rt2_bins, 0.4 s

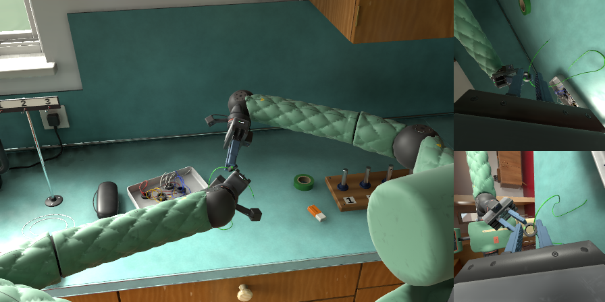R 793 87 148, -80 43 -42, 50 10 -86, 28. L 713 94 145, 80 -48 -37, 4 65 -76, 25. Camera -200 372 889, 80 -22 -56, -28 -96 -2

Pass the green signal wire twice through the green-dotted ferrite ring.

0 128 128 128 128 128 128 254 141 118 118 143 89 153 197
